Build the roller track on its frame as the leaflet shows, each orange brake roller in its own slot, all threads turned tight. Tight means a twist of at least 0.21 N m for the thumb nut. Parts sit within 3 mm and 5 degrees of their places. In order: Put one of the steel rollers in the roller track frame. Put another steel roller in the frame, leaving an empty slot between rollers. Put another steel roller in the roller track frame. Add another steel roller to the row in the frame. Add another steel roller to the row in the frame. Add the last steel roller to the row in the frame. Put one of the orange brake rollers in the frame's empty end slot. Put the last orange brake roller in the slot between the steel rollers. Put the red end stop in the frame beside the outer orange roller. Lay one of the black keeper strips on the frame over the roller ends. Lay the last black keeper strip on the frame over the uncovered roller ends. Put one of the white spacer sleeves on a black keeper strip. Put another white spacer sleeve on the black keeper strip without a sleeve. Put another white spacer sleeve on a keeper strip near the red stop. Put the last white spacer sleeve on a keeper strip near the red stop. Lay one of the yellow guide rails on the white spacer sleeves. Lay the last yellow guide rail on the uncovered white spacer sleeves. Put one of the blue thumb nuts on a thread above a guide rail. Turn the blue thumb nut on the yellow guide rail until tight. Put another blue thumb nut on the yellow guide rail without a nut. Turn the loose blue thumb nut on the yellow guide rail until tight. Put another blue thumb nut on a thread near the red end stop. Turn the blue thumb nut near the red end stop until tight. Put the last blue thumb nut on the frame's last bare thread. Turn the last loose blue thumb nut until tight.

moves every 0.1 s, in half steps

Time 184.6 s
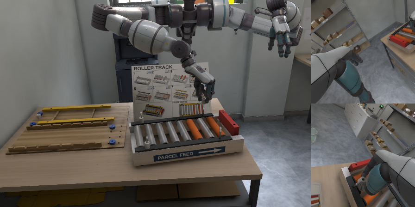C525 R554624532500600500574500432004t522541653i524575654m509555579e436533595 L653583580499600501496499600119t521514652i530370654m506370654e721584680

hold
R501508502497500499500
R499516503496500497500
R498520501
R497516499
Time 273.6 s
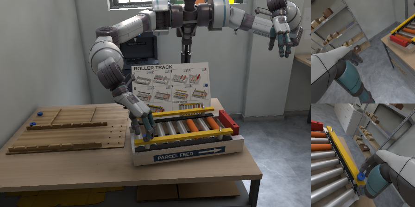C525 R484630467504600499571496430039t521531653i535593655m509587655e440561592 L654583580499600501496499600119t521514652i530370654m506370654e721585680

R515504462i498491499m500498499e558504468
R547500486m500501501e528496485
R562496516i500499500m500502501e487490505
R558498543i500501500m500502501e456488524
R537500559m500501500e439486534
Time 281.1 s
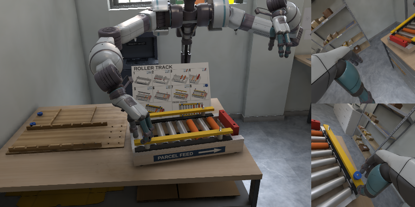C525 R483631464505600499571496429035t522530654i534588655m509584654e444562590 L653583580499600501496499600119t521514652i530370654m506370654e721585680

R549500485i500497499m500501500e530496484
R562498516e488490507
R556498544i500501500e456486524
R536498560m500501500e437484535
R512500559t507509499e436486537
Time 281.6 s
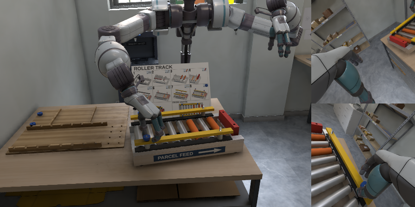C525 R494631469503600498570496429038t520527654i533585655m509585654e440559592 L653583580499600500496500600119t521514652i530370654m506370654e721585680

R474504540t502504499e449496532
R449500512t500501500e470502521
R439500481t499499500e503510501
R437504457m499494499e531516481
R454504441m498487498e557514466
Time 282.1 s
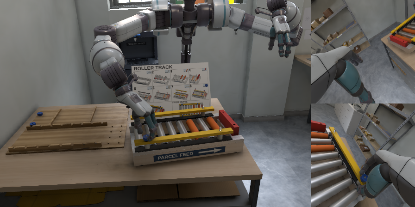C525 R486630470505600498571495430041t522530653i535590655m510593656e436560594 L654583580499600500496500600119t521514652i530370654m506370654e721585680

R477508442m499488497e571512459
R514506458i498491499m500497499
R546502484i500496499m500501500
R560498517i500499500m500503501
R556496544i500501500
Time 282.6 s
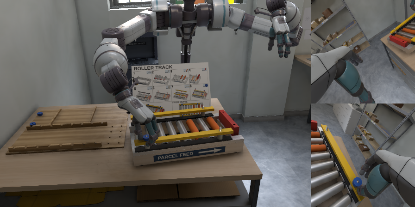C525 R490632463504600499570497429037t517527653i534584654m509585654e446561589 L653583579499600501496499600119t521514652i530370654m506370654e720585680

R537498559e439482534
R514500559t508508500e438482536
R474502540t503504500e449492532
R449504515t500501500e470504521
R438500482e501510502
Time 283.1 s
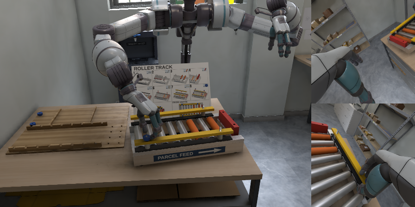C525 R491631474504600498571496429037t522531653i533585655m510591656e433558597 L654583580499600500496500600119t521514652i530370654m506370654e721585680

R436502455e531514481
R453504439m498487497e556514465
R475506438m499487497e571512459
R510510456i497493499m500496499e560506467
R545504482m500501500e531498485
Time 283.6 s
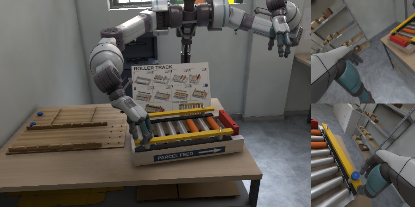C525 R484632462505600499571496429033t521531653i533586655m509583654e446562589 L653583580499600501496499600119t521514652i530370654m506370654e721585680

R560498517i500499500e488490507
R554498541i501501500e460486522
R516500537t506502500e458492523
R480500518t510507500m500501500e472500515
R470500500t505506499e487502509
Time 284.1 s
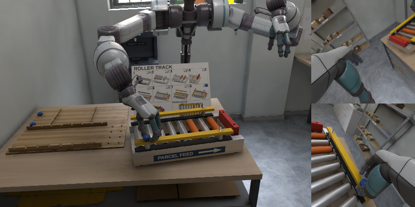C525 R490631468503600498570496429036t521529653i534586654m509585654e440560592 L653583580499600500496500600119t521514652i530370654m506370654e721585680

R487502498t501502500
Rt499500500
hold
Rt499502500i500497500m500497500
Rt499504500i500495500m500496500
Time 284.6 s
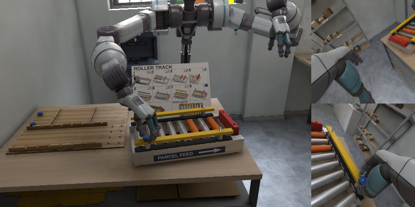C525 R489632468504600498570496429034t522531653i534585654m509585654e440560592 L653583580499600501496499600119t521514652i530370654m506370654e721585680

Rt499504500m500496500
R499502498t500504500i500495500m500496500
Rt500504500i500495500m500496500
Rt500504500i500495500m500496500
Rt500500499i500499500m500501500
Rt501512497i499494498m500495498
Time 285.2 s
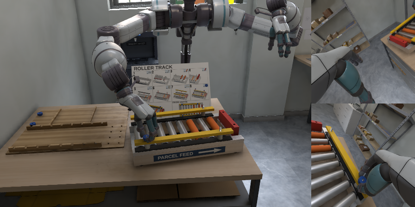C525 R489632468504600498570496429023t521536653i534579655m509580654e440560592 L653583580499600501496499600119t521514652i530370654m506370654e721585680

Rt502525492i498488496m499489495
Rt504534487i497483494m499484493
R500500500500504500500
R500500500499510498500i497483494m499485494
R500498500499518498500
R500498500500526500500
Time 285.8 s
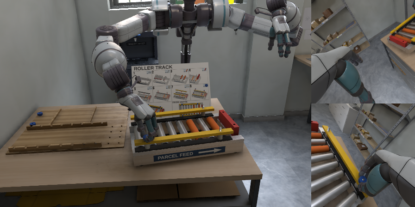C525 R489632468504600498565496424019t520539652i534578654m508579654e438559593 L653583580499600501496499600119t521514652i530370654m506370654e721585680

R499498498500532500500
R501498497500536500500
R499498498500538500500e490456503
R498498496500538500500
R496498497498538501500t510532488m500483493
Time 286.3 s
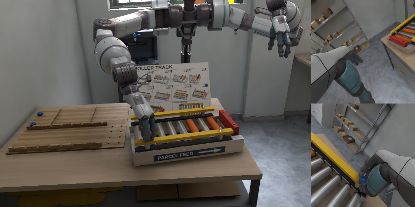C525 R489632468504600497538496408018t517539652i534576654m508579654e435550595 L653583580499600500496499600119t521514652i530370654m506370654e721585680

R496498497498538501500
R496498497500538500500
R497498499500538500500
R497498499501538502500t512533488e516472491
R497498499501538502500
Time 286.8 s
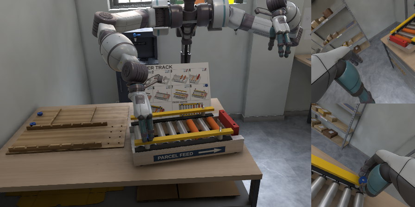C525 R490632468503600496506496400018t516539652i534575654m510580654e436543594 L654583580499600501496499600119t521514652i530370654m506370654e721585680

R496498497501534502500
R495498498500526500500t514533488m498482492
R495498498498516501500
Rt516533487
hold
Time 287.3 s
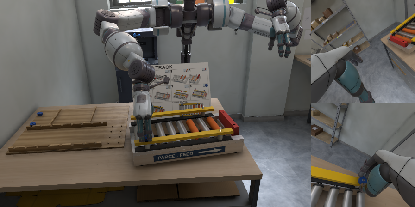C525 R490632468501600495488495401018t515539652i535575654m509578654e439541592 L654583580499600501496499600119t521514652i530370654m506370654e721585680

hold
R497498499502508499500t517534487
R497498499502516499500
R497500499500524500500
R499500498501528502500e521492488
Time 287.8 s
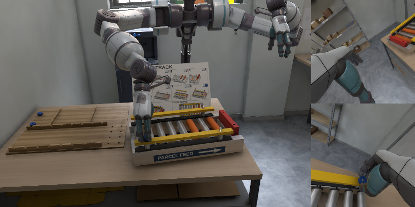C525 R489632468501600495480496402018t517539652i535576654m509578654e440541592 L653583580499600501496499600119t521514652i530370654m506370654e721585680

R499500498501530502500
R499502498501532502500t518534487i496484494
R500502500500526500500
R500502500500520500500
R497502499
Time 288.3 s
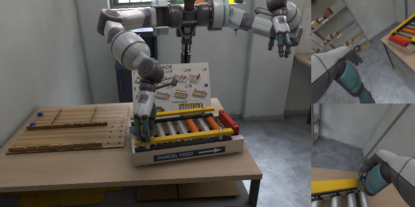C525 R490632468500600495459496409017t528540653i535575654m509579654e444541589 L654583580499600501496499600119t521514652i530370654m506370654e721585680

Rt505532487
Rt490524490i497488496m500485494
Rt487510495i498490496
Rt491511496i498488496m499486494
Rt490502500i499493498m499491496
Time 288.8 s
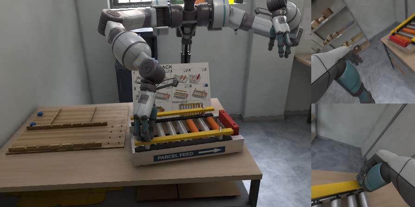C525 R490632466500600495457495410000t539560646i533572653m508575653e445541589 L654583580499600501496499600119t521514652i530370654m506370654e721585680

Rt488484505i500505500m500502499
Rt487472507i500512501m501510501
Rt485468508i501512501m501511501
Rt485466507m501509501
Rt483476502m500503500
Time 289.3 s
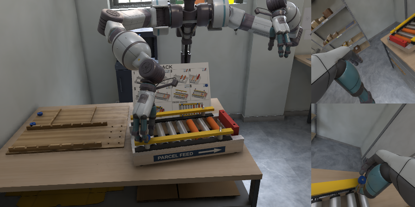C525 R489632468500600495457495410039t524526654i534585654m509587654e445541589 L653583580499600501496499600119t521514652i530370654m506370654e721585680

Rt493495500
Rt499506499m500499500
R503500501501492502500t503509500
R501498502500484500500
R498498501500474500500e481496511
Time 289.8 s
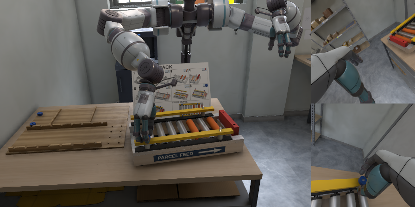C525 R490632468500600495464496407036t521530653i534585654m509586654e444541589 L654583580499600500496499600119t521514652i530370654m506370654e721585680

R496500500500468500500
R497500499500462500500
R500498500499460498500
R497498499499460498500e478504514
R499498498499460498500
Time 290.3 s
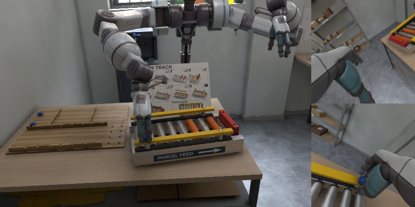C525 R489632468501600496499496400035t521530653i534585654m509586654e438541593 L653583580499600500496500600119t521514652i530370654m506370654e721585680

R499498498499460498500
R498502501502462499500
R497500499502462499500
R499498498499460498500
R498502501499460498500e495532503
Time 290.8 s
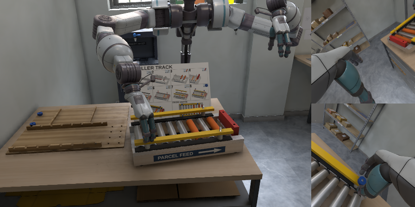C525 R489631468502600496535496406035t521530653i534585654m509586654e435547594 L653583580499600501496499600119t521514652i530370654m506370654e721585680

R498502501502464499500
R500498500502472499500
R500500500499480498500
R500502500499488498500
hold
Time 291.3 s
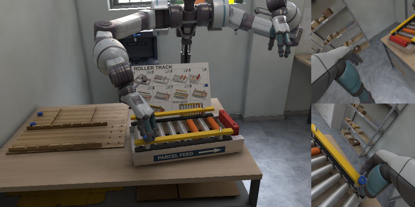C525 R489632468504600497553496415035t521530653i534585654m509586654e436554594 L653583580499600501496499600119t521514652i530370654m506370654e721585680

R500500500
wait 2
R501502502
R501502502501500502500t500501500i500499500m500499500
R500502500t500504500i500496500m500495500
R502500499t500505500
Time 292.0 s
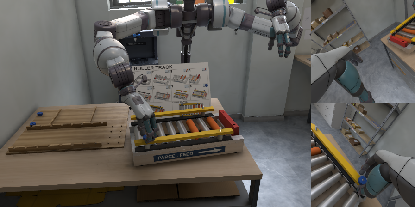C525 R489632468503600498553496415033t521531653i534584654m509585654e436554594 L653583580499600501496499600119t521514652i530370654m506370654e721585680

Rt500505500i500496500m500495500
Rt500504500i500496500m500495500
Rt500504500i500496500m500495500
Rt500499500i500496500m500501500
Rt500502499i499500500m500499499
Rt501514496i499495498m499493497
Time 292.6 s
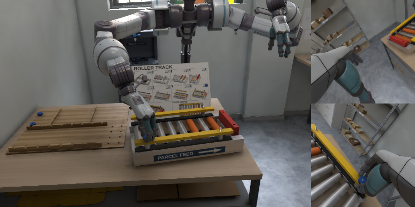C525 R489632468503600498553496415023t521536653i534579655m509580654e436554594 L653583580499600501496499600119t521514652i530370654m506370654e721585680

Rt503525493i498490497m499488496
R500500500500502500500t503525492i498489496m499488495
R500500500500506500500m500489496
R500500500500512500500t503525491i498488496m500488495
R500498500500520500500t503528490i498487496m499486494
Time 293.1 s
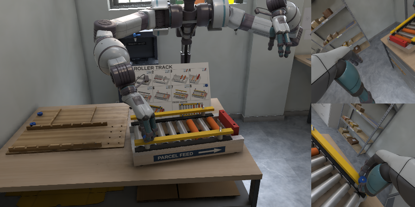C525 R489632468503600498547496412019t520538653i534577654m509578654e436553594 L653583580499600501496499600119t521514652i530370654m506370654e721585680

R499498498500526500500t504531488i498486495m499484493
R499498498500530500500t506533487i498485495m499483493e502462499
R499498498500534500500
R499498498500534500500i497487496
R499498498500530500500
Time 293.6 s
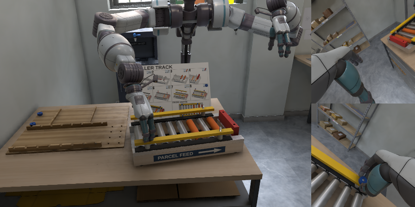C525 R490632468503600497521496402018t515539652i534575654m509579655e436544594 L654583580499600501496499600119t521514652i530370654m506370654e721585680

R499500498500524500500t511533488
R496498497498518501500
Rt515533488m499481492
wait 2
Rt508517495i498493497m499490496
Rt499500500i499500500m499500500
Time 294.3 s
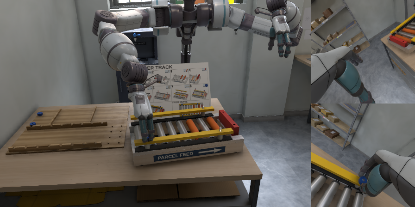C525 R490632468502600496512496401019t514538652i534576654m509579655e437542594 L654583580499600501496499600119t521514652i530370654m506370654e721585680

Ri500501500
Rt501500500m500501500
Rt501501500i500500499
Rt500500499i500500499m500502500
Rt500496499i500504500m500505500
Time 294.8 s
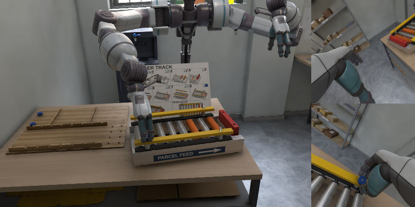C525 R489632468502600496511496401024t514536652i535579654m509581655e437542594 L653583580499600501496499600119t521514652i530370654m506370654e721585680

Rt504491500i499509501m500508500
Rt506493501i499510501m500505500
Ri499505500
Rt503500501i500501500
Rt502501500i500499500
R503490501i500499500
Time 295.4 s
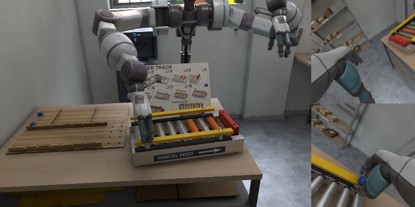C525 R489632468502600496511496401038t520529653i534588655m509587655e437542594 L653583580499600501496499600119t521514652i530370654m506370654e721585680

R503474501e500482500
R486460508502504499500t501501500m500499500
R460458522502512499500t501504500i500498500m500497499
R430472539503520501500t500501500i500499500m500499500
R411486549500526500500t500502500i500499500m500498500e438476550
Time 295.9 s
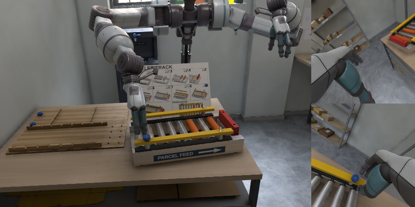C525 R482623472502600497503497400033t522532653i534586654m509585654e430536599 L654583580499600501496499600119t521514652i530370654m506370654e721585680

R400500555500530500500t500499500m500501500e438482553
R398502556502530499500t500499500e439490554
R400504555503530501500m500501500e443496554
R400508555503530501500e448500551
R402510554503530501500e450502555
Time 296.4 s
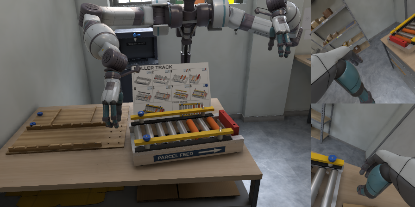C525 R455624487501600496476497403035t521531653i534586654m509586654e414534614 L653583580499600500496499600119t521514652i530370654m506370654e721585680

R400512555503530501500e454506553
R400514555503530501500e456508554
R399514553502530499500e460508552
R402516554502530499500
R402518554503530501500e460532556
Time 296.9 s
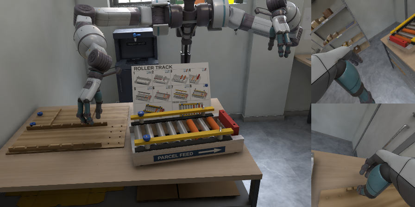C525 R429628501501600497450498413035t521531653i534586654m509586654e402536629 L653583580499600501496499600119t521514652i530370654m506370654e721585680

R402516554503530501500e464530554
R400518555503530501500e468520554
R401514552500530500500e474508548
R402516554500530500500
R402516554501530502500
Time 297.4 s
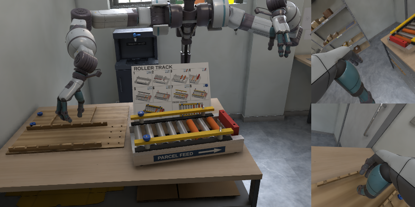C525 R402631515501600497428498431035t521531653i534586654m509586654e394541643 L653583580499600500496500600119t521514652i530370654m506370654e720584680

R401520557503530501500
R400516555502530499500
R400514555502530499500
R400516555501530502500e487504535
R402516554501530502500e489504526
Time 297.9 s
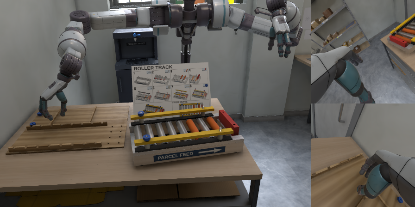C525 R376636531500600498412499453035t521531653i534586654m509586654e389545654 L653583580499600500496499600119t521514652i530370654m506370654e720585680

R401514552500530500500e490506528
R402516554500530500500e491510525
R400514555500532500500e494506517
R400518555503530501500
R403516551501530502500
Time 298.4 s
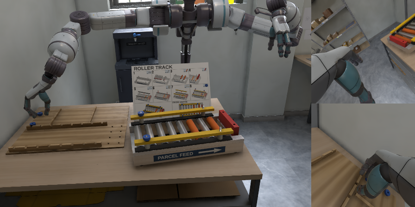C525 R349640545501600498402500480035t521531653i534586654m509586654e387546660 L653583580499600500496500600119t521514652i530370654m506370654e721585680

R407520551501528502500
R428528540500522500500
R461538521500512500500
R488536507
R498520501
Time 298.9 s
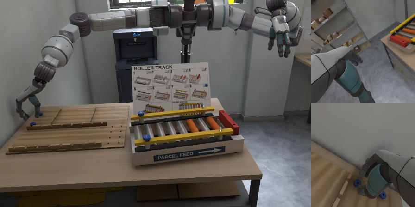C525 R334648554501600498400501496035t521531653i534586654m509586655e387549660 L653583580499600500496499600119t521514652i530370654m506370654e721585680

hold
hold
hold
R500514500499502503500
R499526498
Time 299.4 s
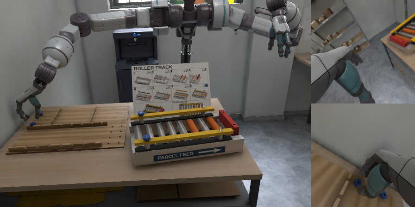C525 R334649554500600498400500496035t521531653i534586654m509586654e388549659 L653583580499600500496500600119t521514652i530370654m506370654e721585680

R499532498
R499528498
R500524500
R500520500
R500512500
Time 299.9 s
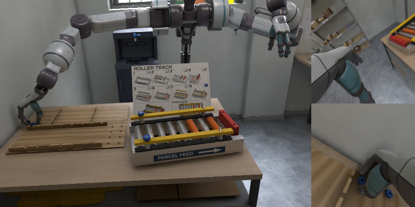C525 R334657553499600498400499496035t521531653i534586654m509586654e389551656 L653583580499600501496499600119t521514652i530370654m506370654e721585680

hold
hold
Rt500501500i500499500m500498500
Rt500504500i500495500m500495500
Rm500495500
Rt500504500i500495500m500495500
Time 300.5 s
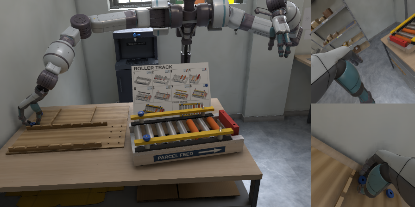C525 R334657553499600498400499496028t522534653i534582655m509582655e389551656 L653583580499600501496499600119t521514652i530370654m506370654e721585680

Rt500503500i500495500m500495500
Rt500503500i500495500m500495500
Rt500499500i500499500m500499500
Rt500504499i500499499m500499499
Rt501509498i499497499m500497498
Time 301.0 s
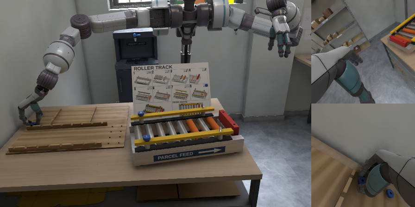C525 R334657553499600498400499496024t522534653i534578655m509579655e389551656 L653583580499600501496499600119t521514652i530370654m506370654e721585680

Rt501512497i499496499m500495498
R500496500i499495499
R500480500t500511497i499494498m500494498
R504462500500498500500t500510498
R522446499500492500500
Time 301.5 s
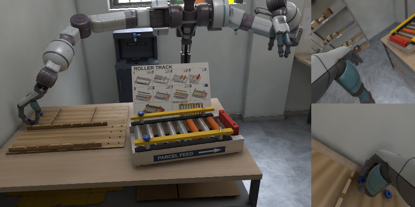C525 R334653553499600498400499496021t522537653i533578654m509578654e388550658 L653583580499600501496499600119t521514652i530370654m506370654e721585680

R545440498502486499500
R577452494502478499500
R598472492502470499500
R611482489500466500500
R612482488501466497500
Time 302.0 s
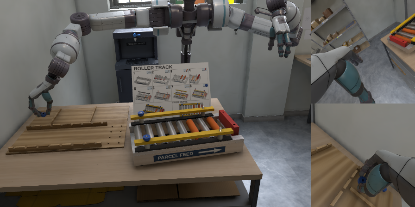C525 R355642551499600498403498474021t522536653i533578654m509578654e385549669 L653583580499600501496499600119t521514652i530370654m506370654e721585680

R611482489501466497500
R612484491501466497500
R612484491501466497500e496492509
R612484491501466497500
R612480488501466497500
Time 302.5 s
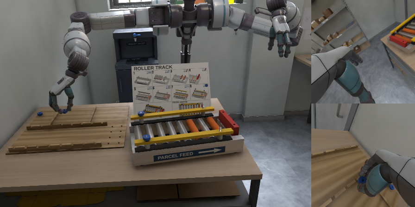C525 R384636549500600498416499446021t522536653i533578654m509578654e384548673 L653583580499600501496499600119t521514652i530370654m506370654e721585680

R612484491502466499500
R612482488501466497500
R611482489501466497500
R611482489501466497500
R611482489501466497500
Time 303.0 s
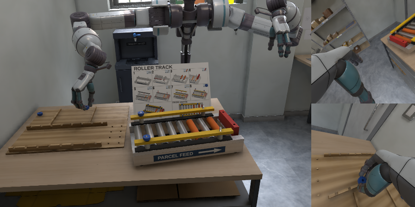C525 R414632546500600499436499423021t522536653i533578654m509578654e385548670 L653583580499600501496499600119t521514652i530370654m506370654e721585680

R612482488499466498500e506486469
R611480489500466500500
R610478488502466499500
R611482489501468497500
R611482489501468497500
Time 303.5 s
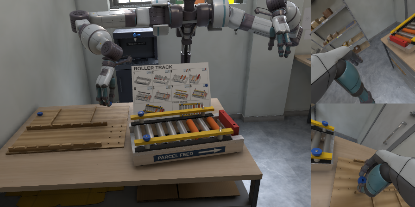C525 R443626543501600499463500407021t522536653i533578654m509578654e387545660 L653583580499600501496499600119t521514652i530370654m506370654e721585680

R611482489501466497500e518482449
R612484488499466498500e520480445
R612488488499466498500e525482441
R612492491502466499500e529486436
R611492489500466500500e532486434
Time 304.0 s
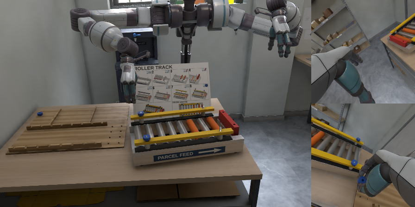C525 R473623540501600500493500400021t522536653i533578654m509578654e393540645 L653583580499600501496499600119t521514652i530370654m506370654e721585680

R611496489499466498500e533486436
R612498488499466498500e539486430
R612496488501468497500e540486432
R613496490501468497500e545488432
R612494488499466498500e551486431
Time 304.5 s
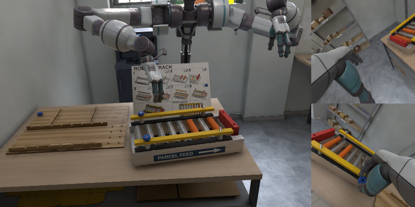C525 R503622537501600501524500403021t522536653i533578654m509578654e404536626 L653583580499600500496500600119t521514652i530370654m506370654e721584680

R612500491500466500500e556488428
R611498489500468500500e556488432
R612496491499468498500t500512497i500496499m499495498e562488434
R613496490499466498500e566488434
R612500491499466498500e570490436
